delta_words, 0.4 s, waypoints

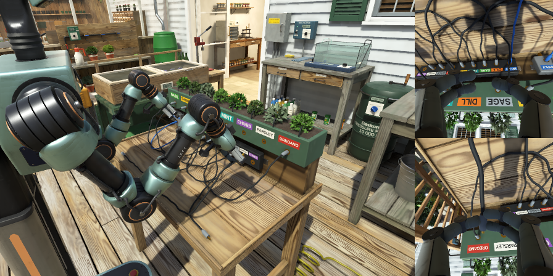R 83 432 663, 42 86 28, -52 -2 85, 5, tips 0 -13 130, 12 8 130, -12 10 131. L -163 425 1023, 49 82 28, -48 -1 88, 24, tips 0 21 129, 12 -20 130, -12 -20 130. Base. Camera 629, -1 47 89, 100 3 0

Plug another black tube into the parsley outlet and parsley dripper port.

R right 68 down 14 away 106 tipnear 11 ccw 9 tipleft 12 close 5t500524481i500481486m500478485 L right 0 open 1t500500500i500500500m500500500 B500500500
